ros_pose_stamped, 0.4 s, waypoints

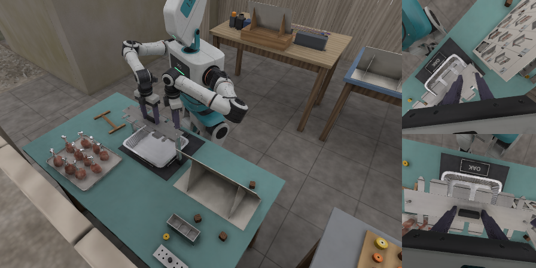R 405 112 246, 0 0 -100, -35 93 0, 74. L 340 270 299, 0 0 -100, 30 95 0, 38. Base. Camera 740 1065 1091, -40 -59 -70, -82 57 -1
right_pose: {position: {x: 0.4050, y: 0.1124, z: 0.2464}, orientation: {x: -0.180, y: 0.984, z: -0.001, w: 0.001}}
right_gripper: {position: 0.0742}
left_pose: {position: {x: 0.3396, y: 0.2700, z: 0.2990}, orientation: {x: -0.151, y: -0.988, z: 0.002, w: 0.001}}
left_gripper: {position: 0.0384}
base: {forward: 0.0000, left: 0.0000, turn_left: 0.000}

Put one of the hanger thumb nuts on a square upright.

right_pose: {position: {x: 0.4051, y: 0.1119, z: 0.2601}, orientation: {x: -0.180, y: 0.984, z: -0.001, w: 0.001}}
right_gripper: {position: 0.0780}
left_pose: {position: {x: 0.3396, y: 0.2699, z: 0.2989}, orientation: {x: -0.151, y: -0.988, z: 0.001, w: -0.003}}
